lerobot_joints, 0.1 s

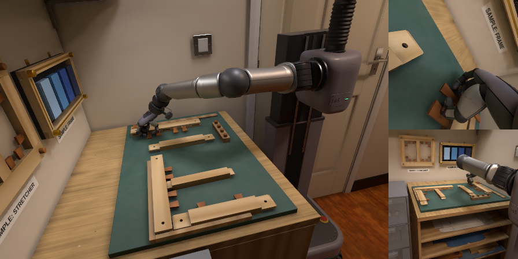R joints 112 65 -94 79 106 -51 -69, -70 -713 21, -16 4 -99, -1 -100 -4, 12, tips 14 22 90, 15 57 91, 5 37 63, -8 34 55. Torso joints 717. Base. Camera 748 -654 449, -87 14 -46, 20 98 -8
{"j1.pos": 112.3, "j2.pos": 64.9, "j3.pos": -93.9, "j4.pos": 78.7, "j5.pos": 106.4, "j6.pos": -50.6, "j7.pos": -68.7, "grip.pos": 15, "thumb_x.pos": 14.2, "thumb_y.pos": 22.1, "thumb_z.pos": 90.1, "index_x.pos": 14.5, "index_y.pos": 56.6, "index_z.pos": 91.4, "middle_x.pos": 5.4, "middle_y.pos": 36.6, "middle_z.pos": 62.7, "ring_x.pos": -8.3, "ring_y.pos": 33.9, "ring_z.pos": 55.1, "t1.pos": 717.3, "forward.pos": 0.0, "left.pos": 0.0, "turn_left.pos": 0.0}

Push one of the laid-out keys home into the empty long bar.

{"j1.pos": 112.2, "j2.pos": 65.0, "j3.pos": -92.9, "j4.pos": 78.5, "j5.pos": 106.1, "j6.pos": -49.5, "j7.pos": -69.0, "grip.pos": 15, "thumb_x.pos": 14.1, "thumb_y.pos": 22.2, "thumb_z.pos": 90.2, "index_x.pos": 14.5, "index_y.pos": 56.4, "index_z.pos": 92.1, "middle_x.pos": 5.4, "middle_y.pos": 36.6, "middle_z.pos": 62.8, "ring_x.pos": -8.2, "ring_y.pos": 33.5, "ring_z.pos": 55.0, "t1.pos": 717.3, "forward.pos": 0.0, "left.pos": 0.0, "turn_left.pos": 0.0}
